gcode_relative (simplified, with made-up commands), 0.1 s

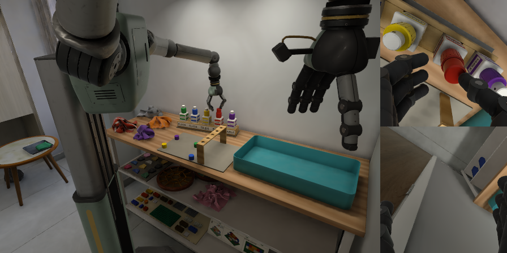R 513 -389 510, 0 0 -100, 0 100 0, 126, tips 0 -75 145, 23 74 147, 0 74 147, -23 74 147. L 437 639 177, 6 0 -100, 100 -3 6, 37, tips 0 28 142, 23 -27 146, 0 -27 146, -23 -26 146. Base. Camera 289 -753 670, -2 91 -41, 100 0 -5

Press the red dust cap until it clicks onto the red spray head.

T1 G91 G1 X0.8 Y0.7 Z-0.1
T2 G91 G1 X0.4 Y0.3 Z7.5 A0.0 B0.0 C0.0 S37.8
